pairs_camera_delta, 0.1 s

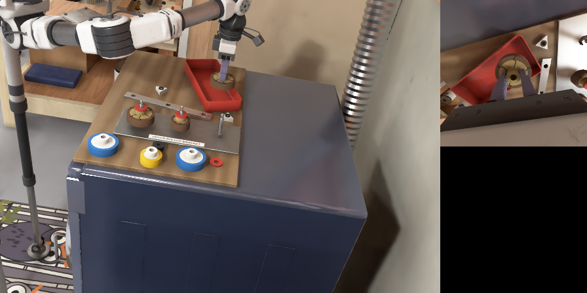R 9 -217 1417, -15 79 59, -9 58 -81, 27. Base. Camera 773, 15 -79 -59

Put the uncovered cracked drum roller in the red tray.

position x=-7 y=+34 z=+30 rotation rx=+0.2 ry=+0.0 rz=+0.0 grip=-27 | base forward=+0 left=+0 turn_left=+0.0
